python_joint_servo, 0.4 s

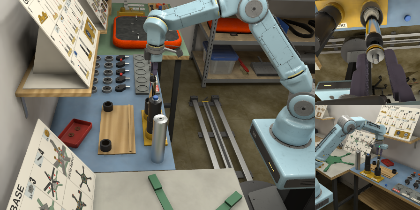R joints 31 37 24 77 -39 82 -37, 617 -165 250, 0 0 -100, 14 -99 0, 22. Torso joints 470. Camera 740 858 848, -11 -80 -59, -99 10 6
arm.servo_j([0.538, 0.652, 0.427, 1.339, -0.679, 1.434, -0.641])
arm.gripper.move(0.022)
torso.move(0.470)

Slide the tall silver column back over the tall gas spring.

arm.servo_j([0.537, 0.644, 0.426, 1.332, -0.681, 1.453, -0.650])
arm.gripper.move(0.033)
